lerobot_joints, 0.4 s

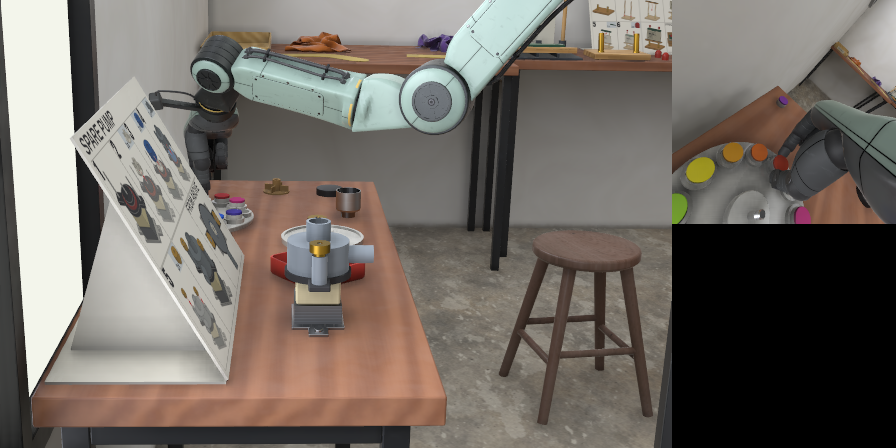R joints 10 31 70 -33 -83 61, 714 -211 34, 0 0 -100, 31 -95 0, 10, tips 20 35 148, 21 75 150, 9 54 76, -13 52 67. Torso joints 647. Base. Camera 331 1424 466, 9 -96 -28, -100 -10 2
{"j1.pos": 9.8, "j2.pos": 31.2, "j3.pos": 70.0, "j4.pos": -32.6, "j5.pos": -83.0, "j6.pos": 60.8, "grip.pos": 9, "thumb_x.pos": 19.6, "thumb_y.pos": 35.5, "thumb_z.pos": 148.0, "index_x.pos": 21.2, "index_y.pos": 75.3, "index_z.pos": 149.8, "middle_x.pos": 8.5, "middle_y.pos": 53.9, "middle_z.pos": 75.8, "ring_x.pos": -13.4, "ring_y.pos": 52.2, "ring_z.pos": 67.3, "t1.pos": 647.0, "forward.pos": 0.0, "left.pos": 0.0, "turn_left.pos": 0.0}

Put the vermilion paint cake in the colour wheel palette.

{"j1.pos": 9.8, "j2.pos": 31.2, "j3.pos": 69.4, "j4.pos": -32.6, "j5.pos": -82.5, "j6.pos": 61.2, "grip.pos": 0, "thumb_x.pos": 20.6, "thumb_y.pos": 43.5, "thumb_z.pos": 146.0, "index_x.pos": 22.2, "index_y.pos": 66.3, "index_z.pos": 146.9, "middle_x.pos": 8.5, "middle_y.pos": 53.1, "middle_z.pos": 76.4, "ring_x.pos": -13.4, "ring_y.pos": 52.3, "ring_z.pos": 67.3, "t1.pos": 647.0, "forward.pos": 0.2, "left.pos": 0.0, "turn_left.pos": 0.0}
